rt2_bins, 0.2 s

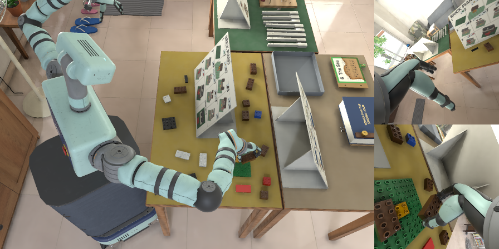R 574 -354 856, -2 -20 -98, 99 -16 1, 61, tips 13 4 105, 17 78 107, 3 76 105. L 350 437 1122, 0 0 -100, -100 0 0, 81, tips 13 10 103, 18 -89 104, 3 -90 105. Base. Camera 78 -683 2014, 26 44 -86, 86 -51 0

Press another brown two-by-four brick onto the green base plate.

0 102 130 125 128 129 82 110 128 128 128 128 128 128 128 128 128 128 128 128 128 128 128 0 128 128 128 128 128 128 128 128 128 128 128 128
